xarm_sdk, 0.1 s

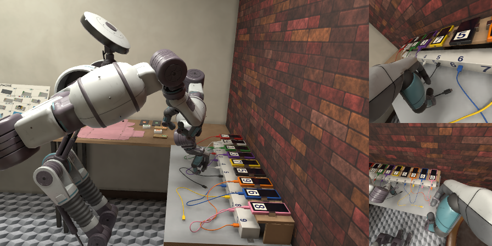R 449 -490 418, -34 49 -80, 90 -6 -42, 10, tips 24 37 133, 26 80 135, 9 55 93. L 588 -61 68, 3 3 -100, -62 -78 -4, 4, tips 24 -41 133, 27 -75 135, 9 -54 93. Base. Camera 435 -1366 707, 4 96 -28, 100 -2 6
right.set_servo_cartesian([449.5, -490.3, 417.7, -152.1, -25.0, 73.5])
right.set_gripper_position(72)
right.move_thumb(24.1, 36.7, 133.2)
right.move_index(26.0, 79.6, 135.4)
right.move_middle(8.6, 54.7, 92.7)
left.set_servo_cartesian([588.5, -61.4, 67.9, -177.7, -0.2, -38.5])
left.set_gripper_position(27)
left.move_thumb(24.2, -40.7, 133.2)
left.move_index(26.5, -75.3, 135.0)
left.move_middle(8.8, -54.4, 92.6)
base.move(0.0, 0.0, 0.0)

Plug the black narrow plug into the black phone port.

right.set_servo_cartesian([449.3, -490.1, 417.9, -152.1, -25.1, 73.5])
right.set_gripper_position(73)
right.move_thumb(24.1, 36.0, 133.6)
right.move_index(25.7, 80.1, 135.3)
right.move_middle(8.6, 54.7, 92.9)
left.set_servo_cartesian([588.4, -63.2, 39.3, -177.8, -0.4, -38.5])
left.set_gripper_position(26)
left.move_thumb(24.4, -40.6, 133.0)
left.move_index(26.0, -75.3, 135.0)
left.move_middle(8.8, -54.5, 92.6)
base.move(0.2, -0.1, 0.0)
